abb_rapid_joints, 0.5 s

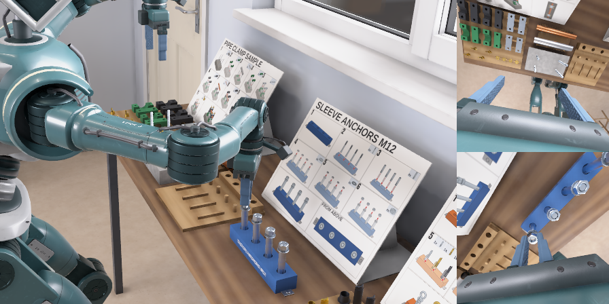R joints 90 55 -95 104 -91 85 -96, 452 -261 876, 0 0 -100, -57 -82 1, 18. L joints 115 55 -87 106 -69 108 -125, 402 253 1089, 0 0 -100, 0 -100 0, 110. Torso joints 337. Base. Camera -84 -1330 1547, 38 82 -42, 92 -40 4
T_ROB_R: MoveAbsJ [90.1,55.4,-95.1,104.5,-91.2,85.4,-96.3], vmax, fine, tool0;
T_ROB_R: g_MoveTo 18.0;
T_ROB_L: MoveAbsJ [115.3,55.4,-87.0,106.3,-68.7,108.4,-125.1], vmax, fine, tool0;
T_ROB_L: g_MoveTo 110.0;
Set_torso [336.7];
Set_base [0.0,0.0,0.0];

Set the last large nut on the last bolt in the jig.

T_ROB_R: MoveAbsJ [89.7,55.3,-94.7,104.2,-91.0,85.4,-29.0], vmax, fine, tool0;
T_ROB_R: g_MoveTo 0.0;
T_ROB_L: MoveAbsJ [115.4,55.4,-86.9,106.2,-68.6,108.4,-125.1], vmax, fine, tool0;
Set_base [-0.2,-0.2,0.0];
